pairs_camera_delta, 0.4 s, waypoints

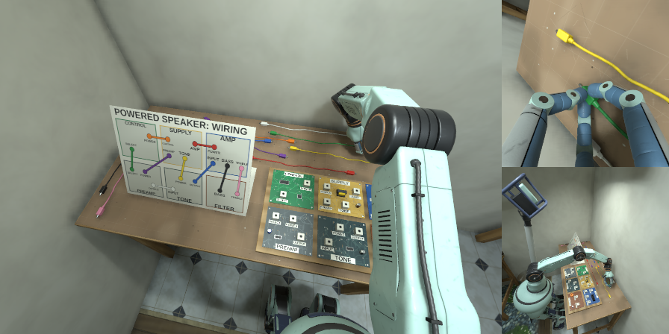R 451 -73 814, 60 55 58, -76 15 63, 5, tips 0 -6 144, 12 5 146, -11 5 146. Base. Camera 677, 0 -54 -84

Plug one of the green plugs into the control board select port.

position x=+9 y=-29 z=-59 rotation rx=+6.3 ry=-5.1 rz=+14.9 grip=-5 thumb thumb_x=+0 thumb_y=+6 thumb_z=-3 index index_x=-21 index_y=-7 index_z=-12 middle middle_x=+21 middle_y=-8 middle_z=-13 | base forward=+0 left=+0 turn_left=+0.0
